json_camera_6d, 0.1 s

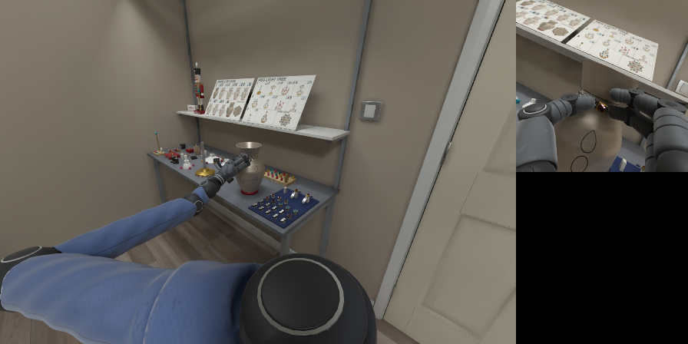R -79 -74 1003, 50 -57 65, 73 -12 -67, 21, tips 0 -22 159, 15 21 160, -15 21 160. Base. Head -72 22. Camera 1285, 0 -92 -38
{"arm": {"position": [-0.079, -0.074, 1.003], "rotation": [-0.458, -0.815, -0.355, 0.733, -0.120, -0.669], "gripper": 0.021, "thumb": [0.000, -0.022, 0.159], "index": [0.015, 0.021, 0.160], "middle": [-0.015, 0.021, 0.160]}, "base": [0.000, 0.000, 0.000], "head": [-1.259, 0.390]}

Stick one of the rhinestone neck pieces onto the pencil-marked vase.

{"arm": {"position": [-0.079, -0.072, 1.003], "rotation": [-0.459, -0.814, -0.356, 0.733, -0.120, -0.670], "gripper": 0.021, "thumb": [0.000, -0.023, 0.159], "index": [0.015, 0.020, 0.160], "middle": [-0.015, 0.021, 0.160]}, "base": [0.000, 0.000, 0.000], "head": [-1.258, 0.390]}
